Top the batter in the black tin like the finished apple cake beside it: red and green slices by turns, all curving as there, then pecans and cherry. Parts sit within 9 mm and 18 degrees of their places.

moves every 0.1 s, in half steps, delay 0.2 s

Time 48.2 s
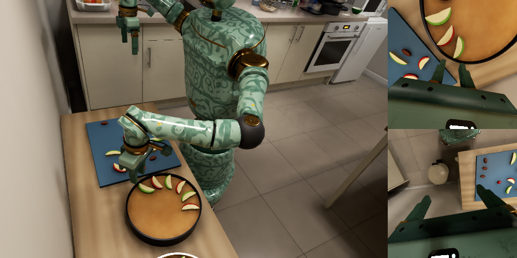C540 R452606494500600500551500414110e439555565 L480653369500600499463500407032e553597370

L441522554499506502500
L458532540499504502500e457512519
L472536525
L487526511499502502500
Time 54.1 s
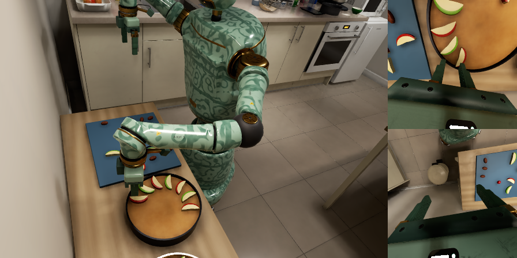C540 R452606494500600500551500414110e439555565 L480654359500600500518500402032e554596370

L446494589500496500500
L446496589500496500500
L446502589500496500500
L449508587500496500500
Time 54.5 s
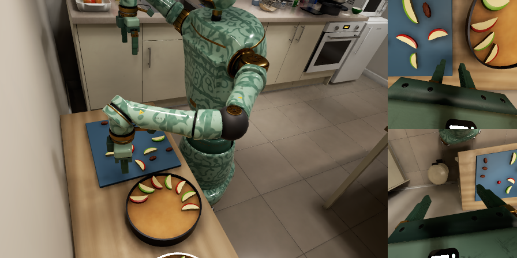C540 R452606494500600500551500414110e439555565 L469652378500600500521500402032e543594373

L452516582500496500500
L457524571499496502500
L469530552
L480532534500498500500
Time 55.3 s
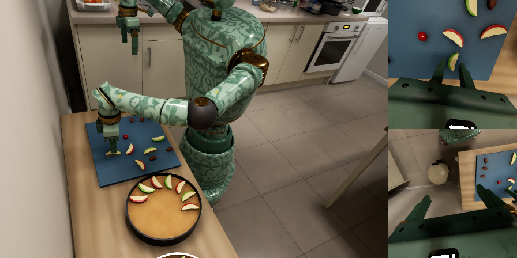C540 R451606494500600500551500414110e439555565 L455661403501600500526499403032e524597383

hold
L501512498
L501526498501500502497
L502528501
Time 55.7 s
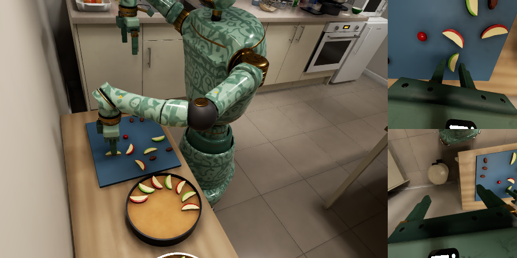C540 R452606494500600500551500414110e439555565 L455661403501600500526499403032e524598383

L502522501500500500497
L500512500500500500500
L500506500499500502497
hold
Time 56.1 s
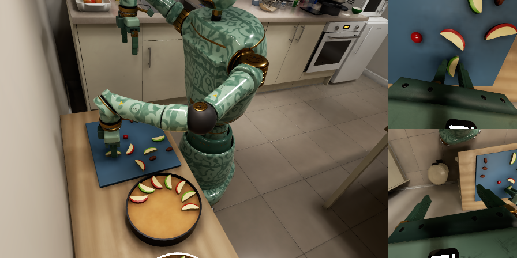C540 R452606494500600500551500414110e439555565 L455667403500600500526500403026e524601383

L502498501500500500497
hold
L499498502500500500497
hold
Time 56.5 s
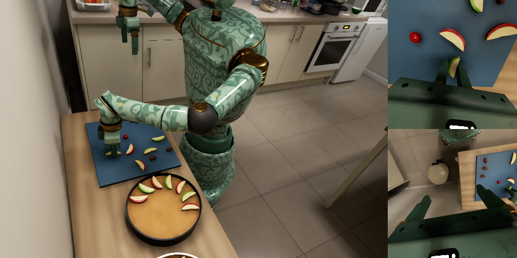C540 R452606494500600500551500414110e439555565 L455667402500600500526500403021e525602383

hold
L502476501
L502454499500502500500
L504450493500508500500
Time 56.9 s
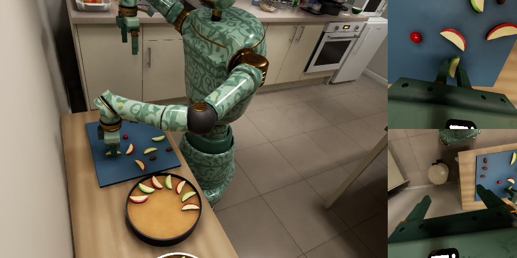C540 R452606494500600500551500414110e439555565 L455667403500600500526500403020e524602383

L508458486500518500500
L516464473500532500500
L523468461501546498500
L527474454501560498500
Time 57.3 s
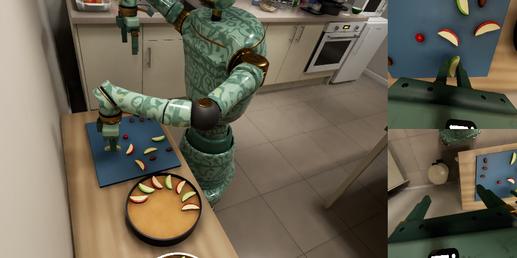C540 R451606494500600500551500414110e439555565 L456657400499600500516500401020e526597382

L529480448500568500500
L531488446500572500500
L531494446500572500500
L531498446500572500500
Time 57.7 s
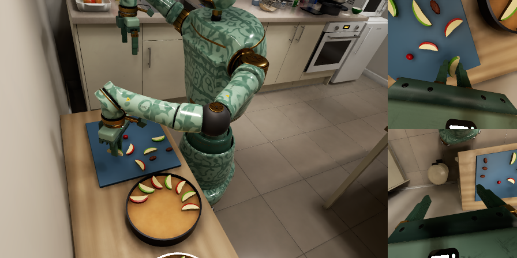C540 R452606494500600500551500414110e439555565 L461652390500600500471500404020e533596378

L530500446498572499500
L530500446498572499500
L530498446500572500500
L531500446500572500500
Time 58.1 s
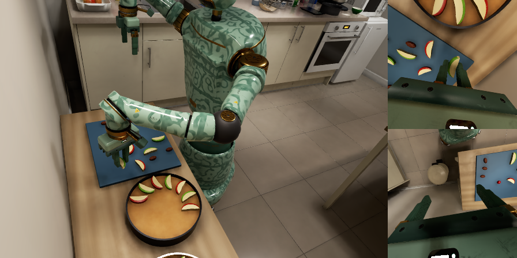C540 R452606494500600500551500414110e439555565 L468652378500600500426500433020e540599375

L531500446500572500500
L531498446498572499500
L529498448498572499500
L529498448500572500500
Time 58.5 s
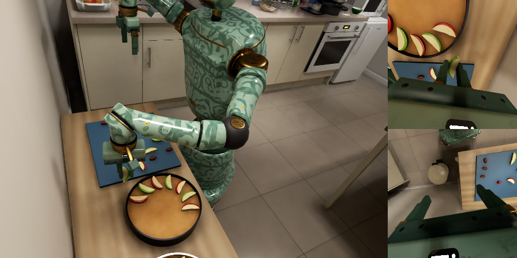C540 R452606494500600500551500414110e439555565 L474652366500600500402500481020e546602373

L529500448500572500500
L531502446500572500500
L531504448500570500500
L528506452500564500500
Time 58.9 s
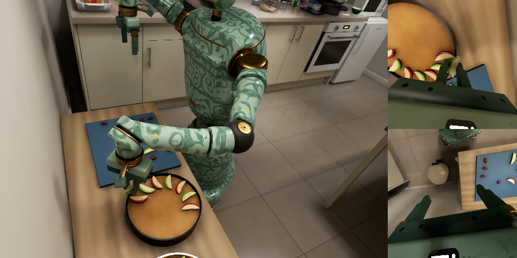C540 R452606494500600500551500414110e439555565 L480652354500600500406500535020e550604372

L524512457498556499500
L517516467498540499500
L512518480500526500500
L507512491
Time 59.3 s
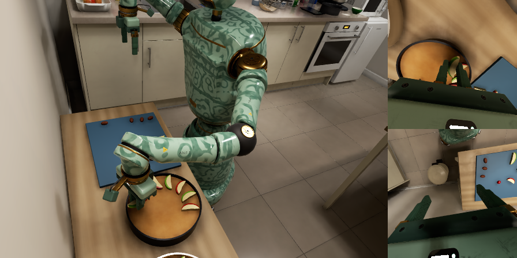C540 R452606494500600500551500414110e439555565 L486654344500600500431500572020e553606372

L502508499
hold
hold
L500498500
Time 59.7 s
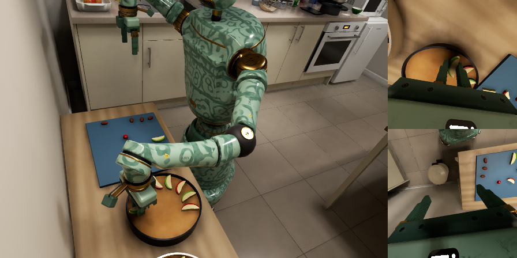C540 R452606494500600500551500414110e439555565 L487657342500600500436500577020e553608372

hold
L500500500
L502506501500502500500
L502514501500504500500
L500516500
L499514502
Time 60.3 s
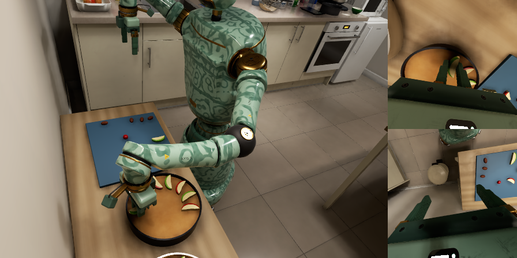C540 R452606494500600500551500414110e439555565 L487658342500600500437500578020e553609372

L501508502
L502504501498500499505
hold
L499500502
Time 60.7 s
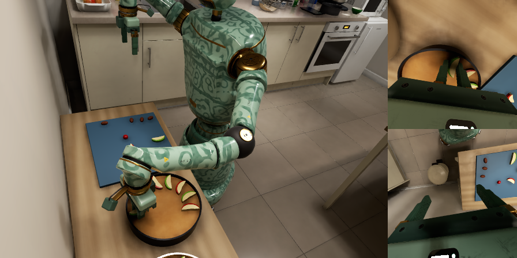C540 R452606494500600500551500414110e439555565 L487661342500600500438500578020e553610373

L499500502499500502500
hold
hold
hold
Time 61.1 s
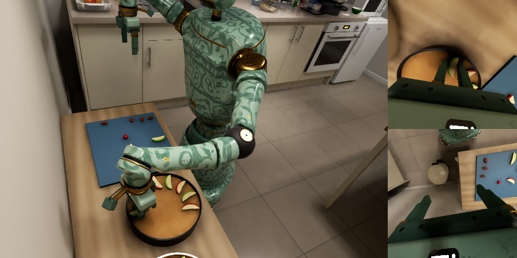C540 R452606494500600500551500414110e439555565 L487661342500600499438500578025e553610373

hold
L502478501
L501460502
L497464512500494500500
L493478527501488498507
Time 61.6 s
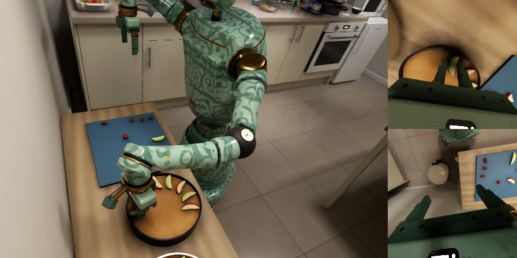C540 R452606494500600500551500414110e439555565 L487658342499600499437500578025e553610372

L486484550501480498500
L481486569500474500500
L476488585500472500500
L474490594502472501500
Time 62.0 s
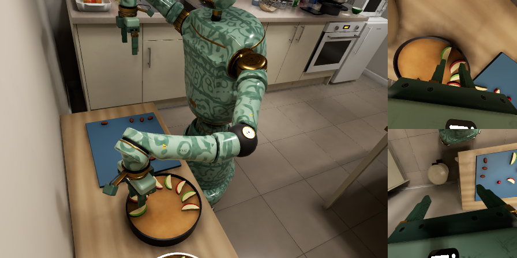C540 R451606494500600500551500414110e439555565 L485654350500600499429501571032e553607372

L471494598502470501500
L470498600502470501500
L472498600502472501500
L473500598502472501500
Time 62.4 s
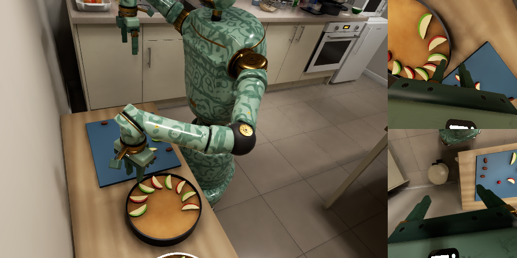C540 R452606494500600500551500414110e439555565 L479652370500600499415500553032e552606372

L473504598500470500500
L473508596500470500500
L475516591502470501500
L479522577502472501500
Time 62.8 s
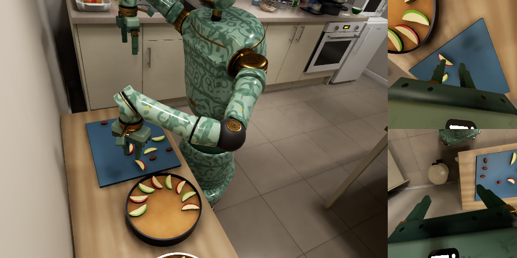C540 R452606494500600500551500414110e439555565 L473653391500600499406500534032e545605374

L484530558500478500500
L490532537500484500500
L495524517
L498512506
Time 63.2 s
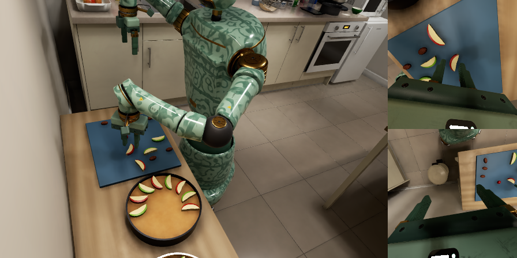C540 R452606494500600500551500414110e439555565 L469658406500600500401500516032e536607377

hold
L502500501
hold
hold
L500512500
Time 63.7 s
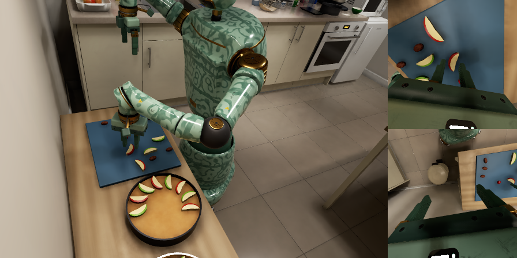C540 R452606494500600500551500414110e439555565 L469661408500600500401500514032e535609378

L501526498500498500497
L501528498
L502522501
L501512502500500500497
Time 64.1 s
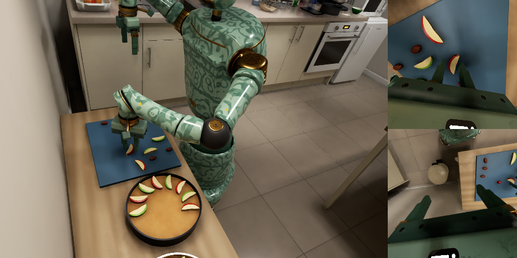C540 R452606494500600500551500414110e439555565 L469665407500600500401500513029e536610379

L501506502
L500502500499500502497
hold
L502498501500500500497
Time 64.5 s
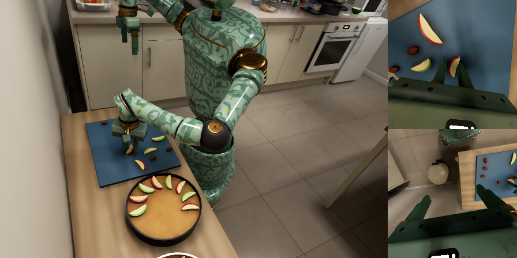C540 R452606494500600500551500414110e439555565 L469667407500600500401500513023e536612379

hold
L500498500500500500497
L500494500
L500476500
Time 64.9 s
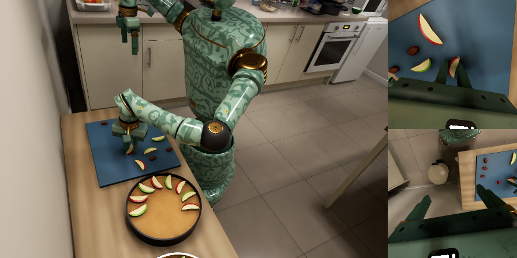C540 R452606494500600500551500414110e439555565 L469667407500600500401500513021e536612379

L502456499
L505452489500502500500
L509458475500504500500
L517462453500506500500
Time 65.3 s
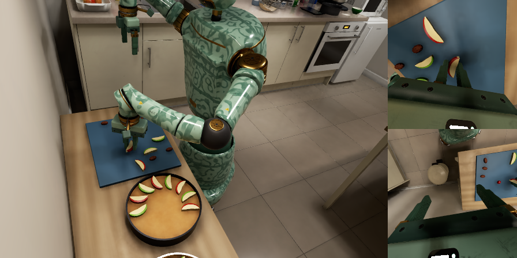C540 R452606494500600500551500414110e439555565 L469661407500600500401500513020e536610378

L525466434500508500500
L531474419500508500500
L533482412500506500500
L534490408501506498500
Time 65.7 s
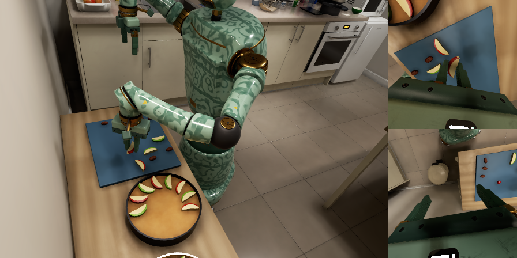C540 R452606494500600500551500414110e439555565 L473654395500600500402499518020e541605375

L534494408501508498500
L535498410498508499500
L535498410498508501500
L533498410500508500500
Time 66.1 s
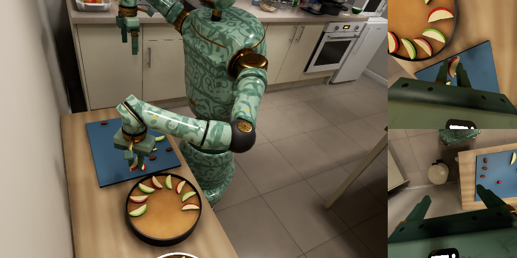C540 R452606494500600500551500414110e439555565 L480652375500600501403500524020e551603372

L534500408500508500500
L534500408498506499500
L533502410498506499500
L531508419498508499500
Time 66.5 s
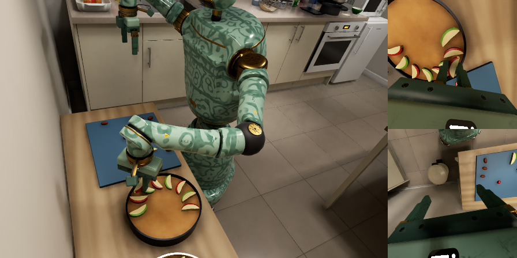C540 R451606494500600500551500414110e439555565 L487652355500600501404500529020e557604370

L527512426498508501500
L519516445499506502500
L512518466500504500500
L504514485498502499500
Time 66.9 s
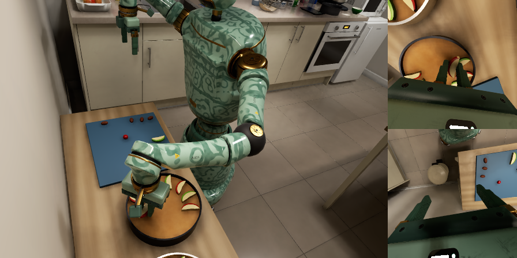C540 R452606494500600500551500414110e439555565 L493654337500600500406500534020e558604370

L501508496
hold
hold
hold
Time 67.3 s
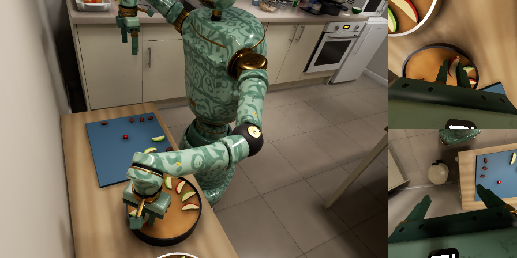C540 R452606494500600500551500414110e439555565 L494657334500600500407500535020e557606371

L500508500500502500500
L498516499
L498516499500502500500
L499514502
L501510502
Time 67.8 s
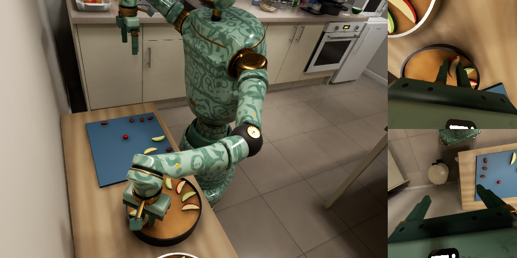C540 R452606494500600500551500414110e439555565 L494659334500600500407500536020e556606371

L502504501498500499505
L500500500
hold
hold
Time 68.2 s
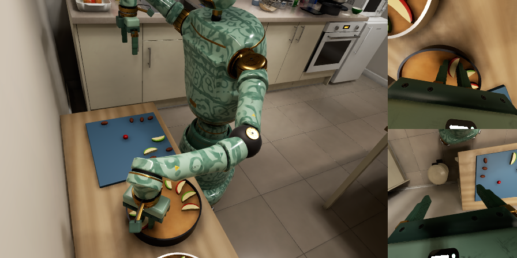C540 R452606494500600500551500414110e439555565 L494661334500600500407500537025e556607371

hold
L501480502
L501462504
L501464513500504500500
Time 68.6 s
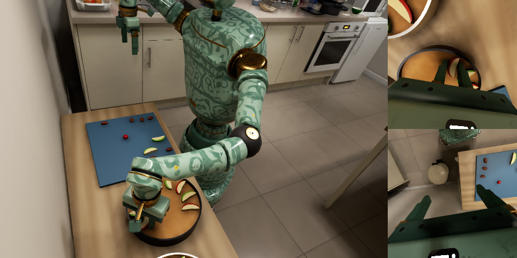C540 R452606494500600500551500414110e439555565 L494661334500600500407500537025e556607371

L501476527502510501507
L498484551502516501500
L498488574500520500500
L500488591500520500500
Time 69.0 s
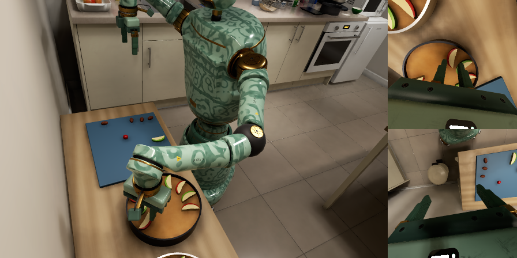C540 R452606494500600500551500414110e439555565 L494654338500600500409500541032e558605370

L499490599502520501500e524490496
L498496603502522499500
L496498603502522499500
L496498605502522501500
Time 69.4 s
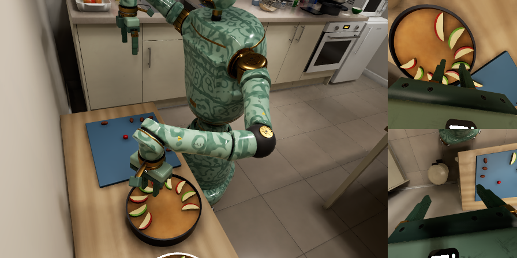C540 R452606494500600500551500414110e439555565 L493652358500600499417500555032e565604370

L498500605502522501500
L498500605502522501500
L496498605502522499500
L496498605502522499500
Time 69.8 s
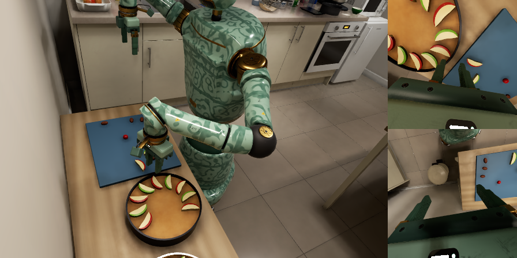C540 R452606494500600500551500414110e439555565 L493652380500600500427500568032e565604370

L496500605502522501500
L498504605502522501500
L498508603500522500500
L498516597500522500500
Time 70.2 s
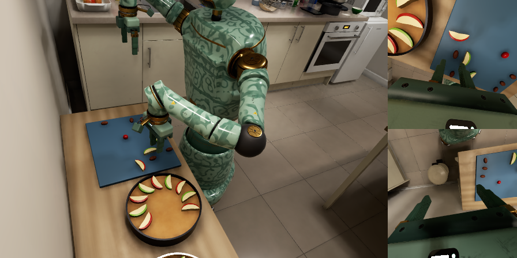C540 R452606494500600500551500414110e439555565 L492652403500600500439500579032e559605370

L498524582502522501500
L497530562502518499500
L499532539500512500500
L501524519500506500500
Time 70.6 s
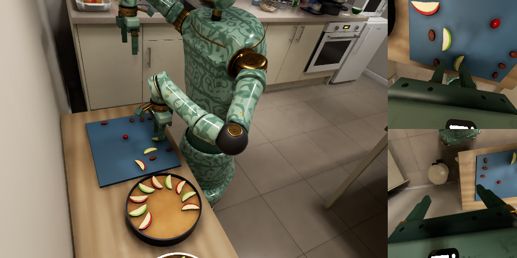C540 R452606494500600500551500414110e439555565 L492657422500600500453500588032e548609374

L500512506
hold
hold
hold
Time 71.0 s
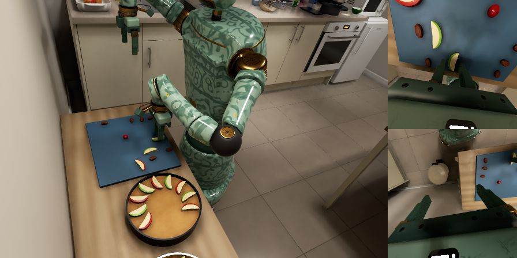C540 R452606494500600500551500414110e439555565 L492661426500600500456500590032e544613376

L500514500
L500528500500500500497
L502528501
L502522501500500500497
L500514500
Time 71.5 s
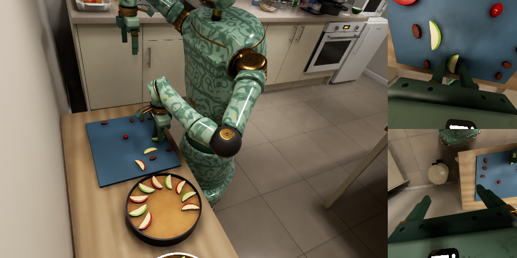C540 R452606494500600500551500414110e439555565 L492664426500600500456500590030e545615376

L500506500499500502497
hold
L502498501500500500497
hold
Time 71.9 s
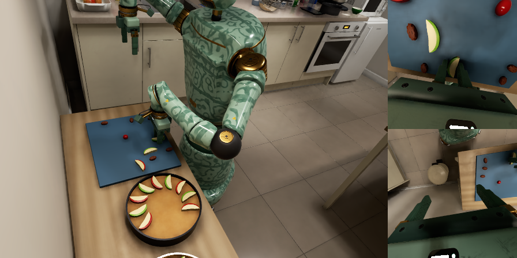C540 R452606494500600500551500414110e439555565 L492668426500600500456500590024e546617377

L500500500500500500497
L500496500
L502476501
L502456499500498500500
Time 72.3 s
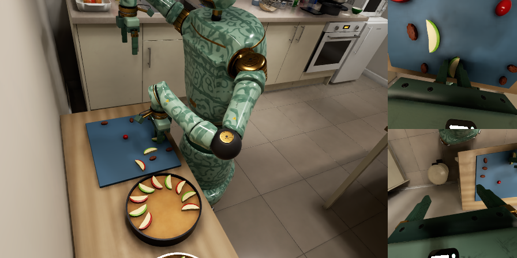C540 R452606494500600500551500414110e439555565 L492668426500600500456500590020e546617377

L501450488500492500500
L504458472500484500500
L509464446500474500500
L511468424500466500500
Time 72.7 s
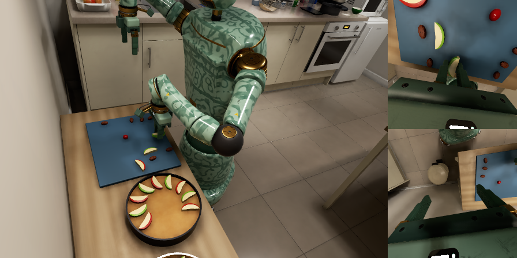C540 R452606494500600500551500414110e439555565 L492659424500600500452500588020e545612375

L513474408500462500500
L516480399500462500500
L515488394500462500500
L515494394498462499500
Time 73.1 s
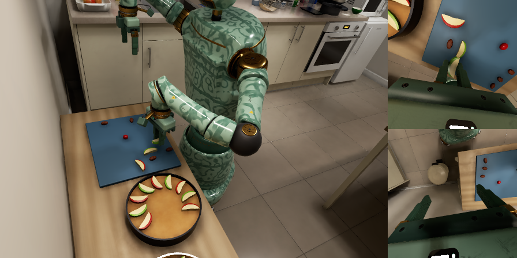C540 R452606494500600500551500414110e439555565 L494653407500600500432500573020e556605371

L515498394498462499500
L514498396500462500500
L516500397500464500500
L517500395498464499500
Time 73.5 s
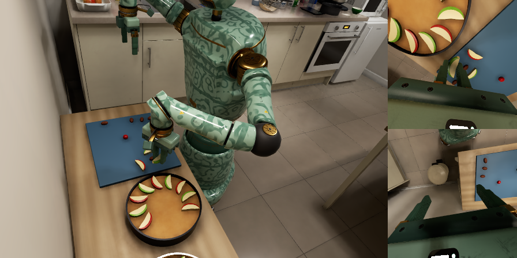C540 R452606494500600500551500414110e439555565 L497652383500600501414499551020e567602369

L515500392498462499500
L514498396498462499500
L514500396498462501500
L514504398498462501500
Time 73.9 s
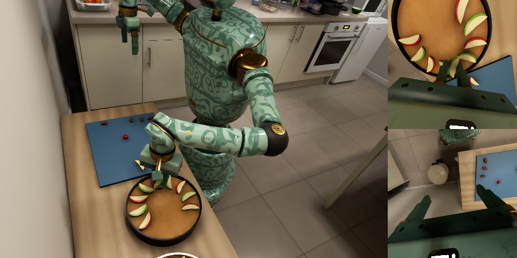C540 R452606494500600500551500414110e439555565 L500652360500600501403500524020e572601369

L512508404498462499500
L509512415498464499500
L506516440498472499500
L504518462498480499500
